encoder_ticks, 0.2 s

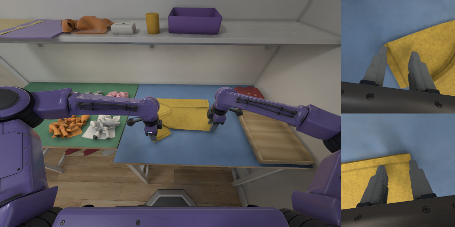R joints 105 55 70 109 -56 -95 -8, 482 -228 31, 0 0 -100, -100 3 0, 36. L joints 114 33 62 115 -54 -82 7, 422 84 31, 0 0 -100, 100 -3 0, 36. Torso joints 605. Base. Head 0 50. Camera 127 0 556, 64 0 -77, 0 -100 0
3239,2676,2839,3287,1411,964,1959,36,3341,2424,2758,3355,1439,1114,2125,36,605,0,0,2048,2048,2617

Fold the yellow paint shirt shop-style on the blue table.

3230,2675,2835,3286,1397,976,1955,36,3331,2418,2754,3350,1426,1124,2123,36,605,0,0,2048,2048,2617
